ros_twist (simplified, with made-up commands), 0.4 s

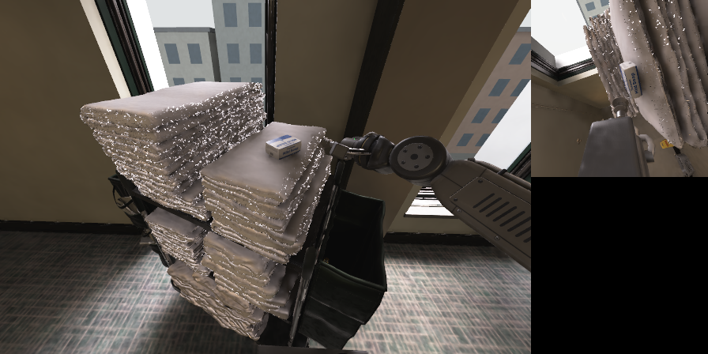R 461 27 1398, 79 58 -20, -18 -9 -98, 40. Base. Camera 28 156 1595, 82 3 -57, 4 -100 0

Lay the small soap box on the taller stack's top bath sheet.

twist: {linear: {x: 0.015, y: 0.092, z: -0.001}, angular: {x: -0.02, y: -0.09, z: 0.16}}
gripper: {position: 0.040}
cmd_vel: {linear: {x: 0.000, y: 0.000}, angular: {z: 0.000}}
